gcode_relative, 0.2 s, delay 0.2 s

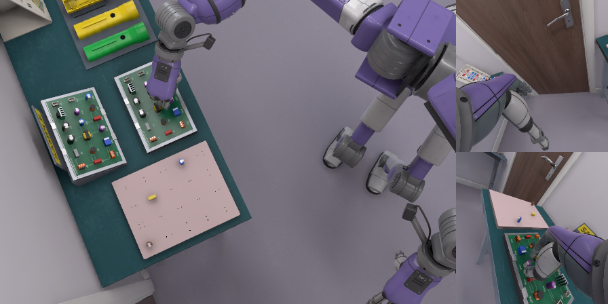R 368 -591 829, 4 1 -100, 98 19 4, 11, tips 15 28 124, 15 65 126, 7 43 71, -10 40 64. L 502 19 1020, 0 0 -100, -100 0 0, 96, tips 15 12 123, 21 -106 124, 4 -106 125, -13 -107 122. Base. Camera 639 -280 2048, -18 -9 -98, -53 85 2

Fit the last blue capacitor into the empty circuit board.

T1 G91 G1 X28.0 Y26.2 Z4.0 A0.0 B0.0 C0.2 S10.1
T1 M100 (index) 0.4 -1.2 0.2
T1 M100 (middle) -0.5 0.6 1.2
T1 M100 (ring) 0.0 0.1 1.3
